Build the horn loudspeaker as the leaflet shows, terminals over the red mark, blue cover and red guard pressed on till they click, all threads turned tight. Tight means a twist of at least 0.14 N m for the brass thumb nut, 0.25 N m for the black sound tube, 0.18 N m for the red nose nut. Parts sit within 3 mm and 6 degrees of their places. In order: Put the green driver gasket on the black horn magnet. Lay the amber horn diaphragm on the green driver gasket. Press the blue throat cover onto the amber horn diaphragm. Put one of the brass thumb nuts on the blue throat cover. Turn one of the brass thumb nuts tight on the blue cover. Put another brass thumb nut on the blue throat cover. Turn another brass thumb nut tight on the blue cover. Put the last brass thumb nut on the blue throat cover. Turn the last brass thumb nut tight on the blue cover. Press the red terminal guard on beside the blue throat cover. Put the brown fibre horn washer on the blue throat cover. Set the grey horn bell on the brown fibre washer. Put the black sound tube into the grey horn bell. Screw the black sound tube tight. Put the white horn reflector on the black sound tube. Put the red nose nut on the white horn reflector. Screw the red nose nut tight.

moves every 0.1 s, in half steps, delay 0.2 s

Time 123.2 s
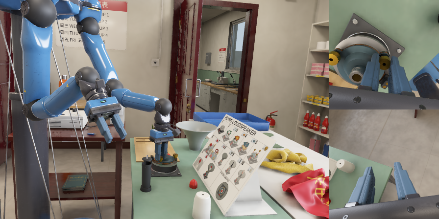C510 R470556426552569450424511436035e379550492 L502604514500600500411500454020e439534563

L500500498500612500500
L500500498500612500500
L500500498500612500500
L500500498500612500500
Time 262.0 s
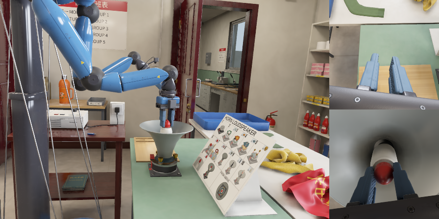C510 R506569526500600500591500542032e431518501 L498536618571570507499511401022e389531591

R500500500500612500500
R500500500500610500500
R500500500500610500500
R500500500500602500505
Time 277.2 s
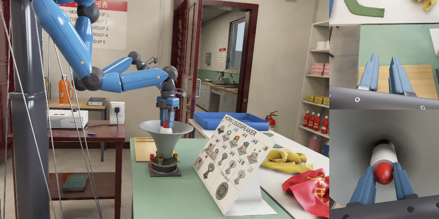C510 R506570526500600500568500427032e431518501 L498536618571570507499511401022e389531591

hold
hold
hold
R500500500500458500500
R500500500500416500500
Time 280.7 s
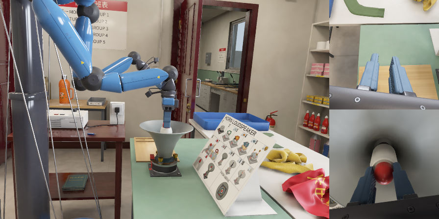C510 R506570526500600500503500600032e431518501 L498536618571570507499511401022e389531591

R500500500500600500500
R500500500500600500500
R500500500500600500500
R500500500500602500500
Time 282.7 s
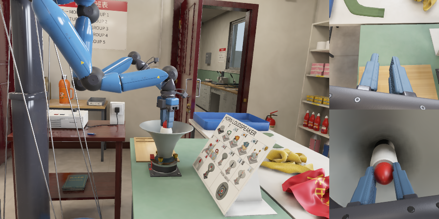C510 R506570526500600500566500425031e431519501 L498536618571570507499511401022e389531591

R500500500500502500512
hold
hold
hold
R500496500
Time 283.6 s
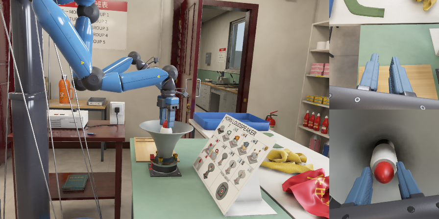C510 R506568526500600500565500424043e431518501 L498536618571570507499511401022e389531591

R519464445504516480500
R524480427505520474500
R525490421505522473500
R527492422508522471500
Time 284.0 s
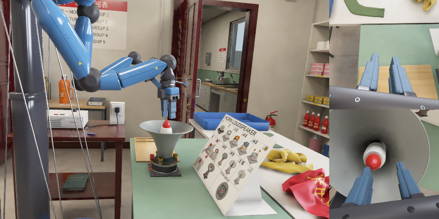C510 R510557517512599502556494418043e427521496 L498536618571570506499510401022e389531591

R527494424508522471500
R525496423510522471500
R527498424512522472500
R527500424512522472500
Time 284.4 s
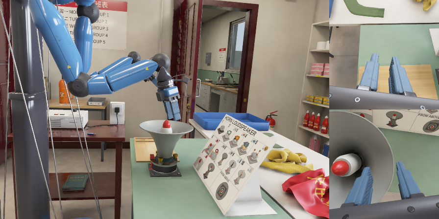C510 R515556501531595503542489410043e421524491 L498536618571570507499511401022e389531591

R525504423512520472500
R525508423514520472500
R525514423515518472500
R525522425515518472500
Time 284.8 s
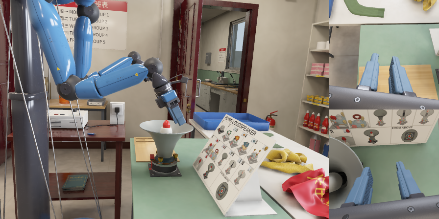C510 R520556485551586504524490404043e413527486 L498536618571570507499510401022e389531591

R520528437513514476500
R513530456509510483500
R506520477506506491500
hold
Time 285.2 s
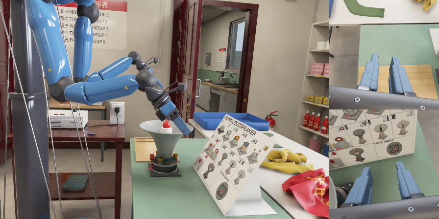C510 R525561467569572506510499400043e408529482 L498536618571570507499511401022e389531591

R500500500
hold
hold
hold
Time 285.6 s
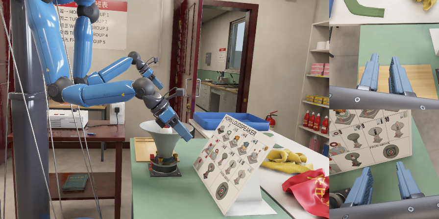C510 R526563466571571506508500400043e407529482 L498536618571570507499511401022e389531591

hold
hold
hold
hold
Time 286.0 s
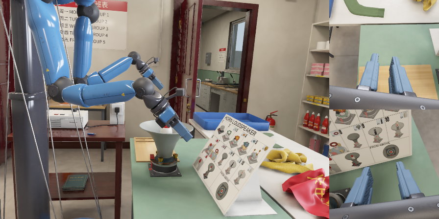C510 R526563466571571506508500400043e407529482 L498536618571570507499511401022e389531591

hold
hold
hold
hold
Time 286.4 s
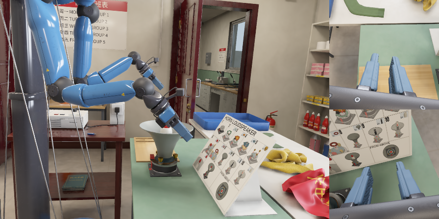C510 R526563466571571506508500400043e407529482 L498536618571570507499511401022e389531591

done
